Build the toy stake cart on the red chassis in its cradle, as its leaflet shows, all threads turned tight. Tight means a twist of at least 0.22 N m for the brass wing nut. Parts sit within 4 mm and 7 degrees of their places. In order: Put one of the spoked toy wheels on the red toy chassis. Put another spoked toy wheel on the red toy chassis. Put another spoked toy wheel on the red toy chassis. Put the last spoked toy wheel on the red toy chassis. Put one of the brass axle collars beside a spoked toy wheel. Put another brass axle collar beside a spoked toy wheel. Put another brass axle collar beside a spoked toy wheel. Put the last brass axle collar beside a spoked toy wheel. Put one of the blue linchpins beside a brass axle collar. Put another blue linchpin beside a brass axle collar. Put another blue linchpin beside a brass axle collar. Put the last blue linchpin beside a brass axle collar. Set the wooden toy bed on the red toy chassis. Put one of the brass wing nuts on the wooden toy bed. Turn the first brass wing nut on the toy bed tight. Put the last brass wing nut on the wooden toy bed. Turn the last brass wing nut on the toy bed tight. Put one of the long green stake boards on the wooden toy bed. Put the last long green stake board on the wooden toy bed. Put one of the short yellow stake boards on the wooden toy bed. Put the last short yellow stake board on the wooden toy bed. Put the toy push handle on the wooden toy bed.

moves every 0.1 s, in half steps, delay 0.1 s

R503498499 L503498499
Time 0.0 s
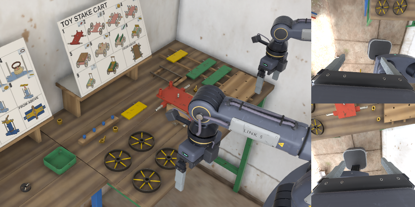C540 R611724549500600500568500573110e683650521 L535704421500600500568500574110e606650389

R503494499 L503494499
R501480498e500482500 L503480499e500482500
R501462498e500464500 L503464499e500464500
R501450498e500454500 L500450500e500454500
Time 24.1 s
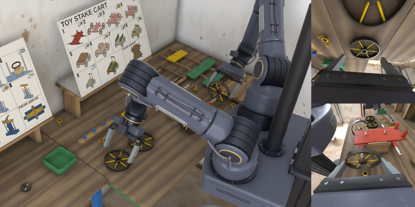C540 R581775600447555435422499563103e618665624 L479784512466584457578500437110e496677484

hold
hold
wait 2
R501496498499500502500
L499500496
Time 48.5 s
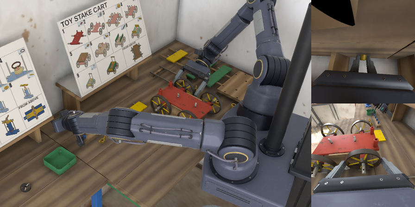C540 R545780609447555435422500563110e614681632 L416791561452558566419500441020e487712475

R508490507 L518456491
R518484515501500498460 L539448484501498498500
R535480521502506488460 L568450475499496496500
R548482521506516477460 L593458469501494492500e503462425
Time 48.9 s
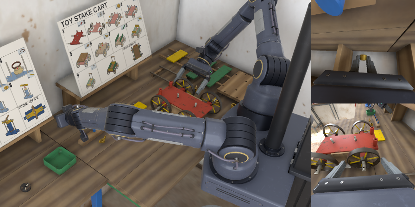C540 R547778611448555435422501563110e615679631 L421782560452558565420501440020e486704470

R555492507509524461460 L607462468501488485500e507466426
R558504493513530451460 L609468466500482477500e512454449
R557512484514532448460 L605478471500474464500e515436486
R559514483513534445500 L605486473499464453500e519426507
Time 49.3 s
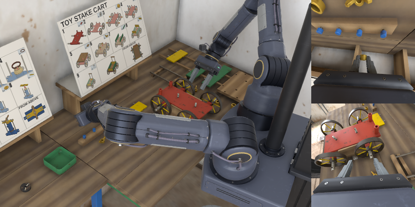C540 R559778612456573449438516577057e615666624 L442775553453564561427510432020e488695455

R562512481514534443500 L599490478498458446500e520428522
R564510482514534443500 L588496480498456444500
R561510483515534446500 L577500485498456444500
R564510480514534443500 L577500487499456442500
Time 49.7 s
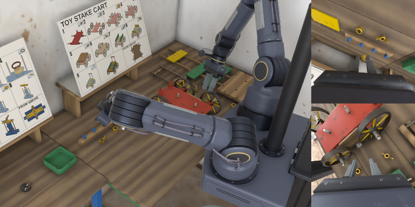C540 R572780609478591465469527591038e607654614 L462773549464580548459532415020e492682457

R564510480514532443500 L576500489498458444500
R562508479514532443500 L576498489498456444500e499504491
R563506478513532445500e388504444 L576498489498456444500
R565504478514534443500 L579498487498456444500
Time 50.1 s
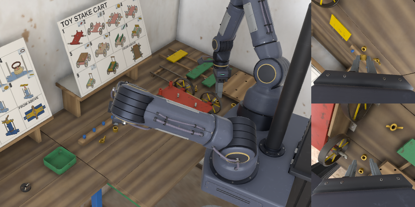C540 R584782605509597476503524597038e591649604 L478773546485591538502539408020e493678458

R562502479513532445500 L577494491500458445500
R560502479512530447500 L580494490499456442500
R551500482511526457500 L586494492498456444500
R539500486509520467500 L598496494500456445500
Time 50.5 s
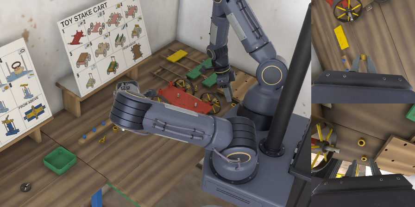C540 R597783600539589479532509595038e568654593 L494773544511592537544529415020e493680454

R526500492505512479500 L609498496500462451500
R515500495502508488500 L618502497500466458500e496514492
R508500496500504494500 L619506499499474466500e497506509
L614510502500480475500e499498527
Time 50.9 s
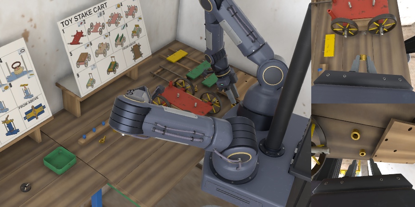C540 R601783599549584478540500591038e560660589 L517773543530586542572509431020e492682451

L592508503500488483500e502486537
L574508501500494489500e503482539
L549504500e504486531
L530502500501498498500e503492520
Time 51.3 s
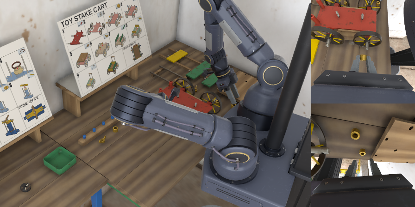C540 R601783599550584478540500591038e559660589 L535775543536582544578500437020e493679458

L515500501
hold
hold
L501498498
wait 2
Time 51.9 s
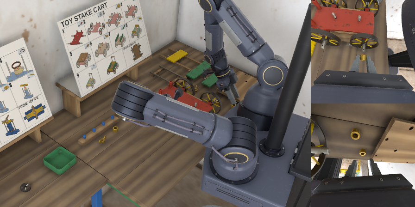C540 R601783599550584478540500591038e559660589 L537775544536582545578500438020e493678461

hold
hold
hold
L502500501
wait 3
L502508501
L504516501
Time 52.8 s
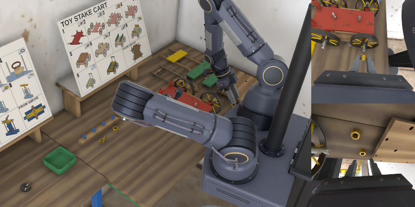C540 R601783599550584478540500591038e559660589 L537775544536582545578500437020e493678461

L509520505
L510520508
L511514512
L512504513
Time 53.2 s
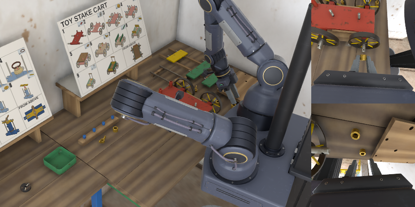C540 R601783599550584478540500591038e559660589 L538779545536582545578500437020e493679466

L517500519
L522500522
L522498522
L517498519
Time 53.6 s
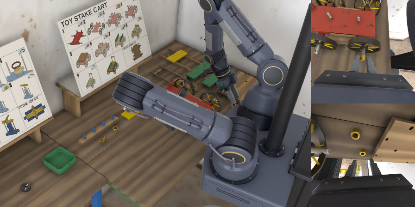C540 R601783599550584478540500591038e559660589 L541780549536582545578500437020e494678473

L512498513
L508500507
hold
L504498501
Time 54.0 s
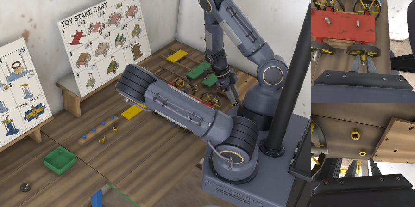C540 R601783599550584478540500592038e559660589 L544780552536582545578500437020e495676478

hold
hold
L503498499
hold
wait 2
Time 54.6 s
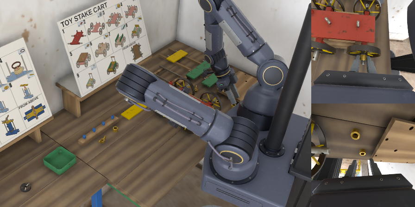C540 R601783599550584478540500591038e559660589 L544780552536582545578500438020e495676478

R503508499 L503500499500500500514
R501518498
R501528498
R501532498
R503528499
